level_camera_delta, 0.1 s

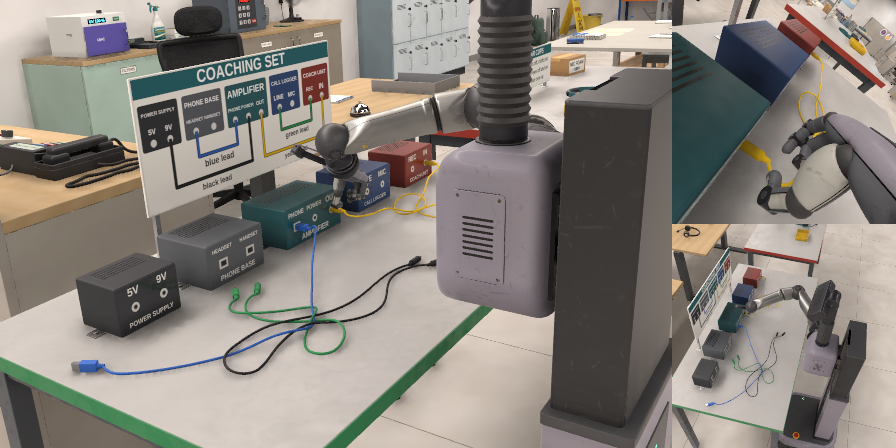R -8 489 1481, -21 97 16, 62 0 78, 13, tips 14 21 91, 14 58 92, 5 36 62, -8 33 55. Base. Camera 546, -2 34 94, 100 6 0

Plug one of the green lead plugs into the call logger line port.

R499485447500509500501t500500500i500499500m500500500r500500500 B500500500
